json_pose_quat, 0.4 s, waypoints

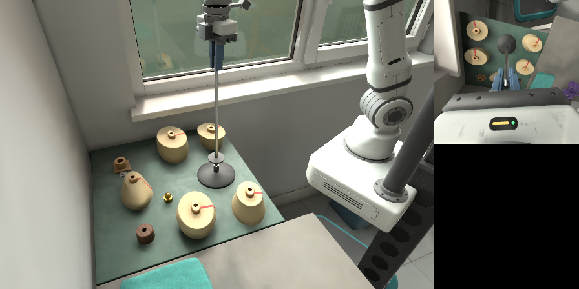R 399 394 422, 0 0 -100, -100 6 0, 11. Base. Camera -158 886 721, 59 -53 -61, -66 -75 0
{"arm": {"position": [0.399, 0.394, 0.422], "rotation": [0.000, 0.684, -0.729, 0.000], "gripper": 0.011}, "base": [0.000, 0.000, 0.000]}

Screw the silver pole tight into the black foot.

{"arm": {"position": [0.400, 0.394, 0.423], "rotation": [0.000, 0.500, -0.866, 0.000], "gripper": 0.022}, "base": [0.000, 0.000, 0.001]}
